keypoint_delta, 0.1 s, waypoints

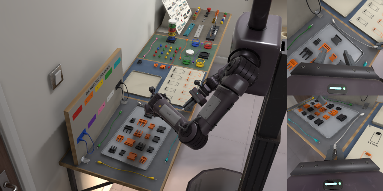R 234 1249 1447, -74 61 -29, -36 1 93, 10. L 43 1188 1338, -15 82 56, 97 0 25, 56. Base. Camera 1276, 0 63 78, 100 0 0

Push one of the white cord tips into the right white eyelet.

R512518495497500509504500491 L500500500499500501499500500 B500500500
